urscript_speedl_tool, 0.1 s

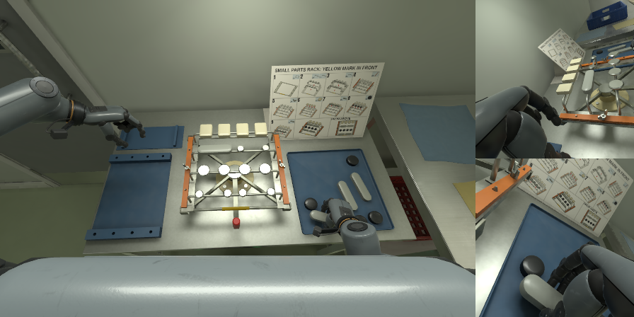R 299 714 185, 0 100 0, 28 0 96, 28, tips 17 22 124, 25 66 124, 6 66 124, -13 40 62. L -323 522 376, 23 97 -12, -76 11 -64, 24, tips 17 -18 124, 26 -74 125, 6 -44 75, -13 -40 66. Base. Head 0 60. Camera 753, 0 87 50, 100 0 0

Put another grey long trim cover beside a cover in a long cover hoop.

speedl(in_tool([0.172, 0.073, -0.193, -0.05, 0.01, -0.13]), a=5) # right
rq_move(221) # right
set_thumb([0.000, 0.000, 0.000]) # right
set_index([0.000, 0.000, 0.000]) # right
set_middle([0.000, 0.000, 0.000]) # right
set_ring([0.000, 0.000, 0.000]) # right
speedl(in_tool([0.000, 0.000, 0.000, 0.00, 0.00, 0.00]), a=5) # left
rq_move(191) # left
set_thumb([0.000, 0.000, 0.000]) # left
set_index([0.000, 0.000, 0.000]) # left
set_middle([0.000, 0.000, 0.000]) # left
set_ring([0.000, 0.000, 0.000]) # left
set_base([0.000, 0.000, 0.00])
set_head([0.00, 0.00])
